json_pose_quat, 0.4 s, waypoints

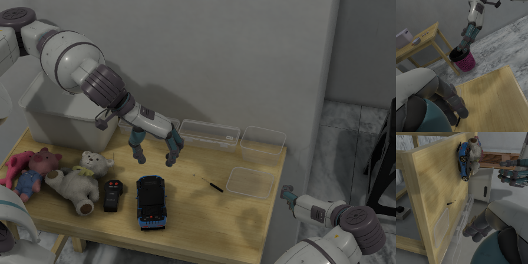R 905 -247 137, 63 59 -50, -69 73 0, 119, tips 21 -14 152, 29 128 154, 6 130 155. L 597 45 198, 1 0 -100, -87 49 -1, 50, tips 21 -23 153, 33 -94 155, 9 -94 154. Camera 67 -1087 1388, 38 65 -66, 86 -50 0
{"right": {"position": [0.905, -0.247, 0.137], "rotation": [0.463, -0.320, 0.806, 0.184], "gripper": 0.119, "thumb": [0.021, -0.014, 0.152], "index": [0.029, 0.128, 0.154], "middle": [0.006, 0.130, 0.155]}, "left": {"position": [0.597, 0.045, 0.198], "rotation": [0.004, -0.505, 0.863, -0.002], "gripper": 0.050, "thumb": [0.021, -0.023, 0.153], "index": [0.033, -0.094, 0.155], "middle": [0.009, -0.094, 0.154]}}

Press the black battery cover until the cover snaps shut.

{"right": {"position": [0.905, -0.246, 0.137], "rotation": [0.467, -0.321, 0.803, 0.185], "thumb": [0.022, -0.014, 0.152], "index": [0.029, 0.129, 0.154], "middle": [0.005, 0.130, 0.155]}, "left": {"rotation": [0.003, -0.506, 0.862, -0.002], "gripper": 0.074, "thumb": [0.021, -0.011, 0.153], "index": [0.033, -0.105, 0.155], "middle": [0.009, -0.106, 0.154]}}
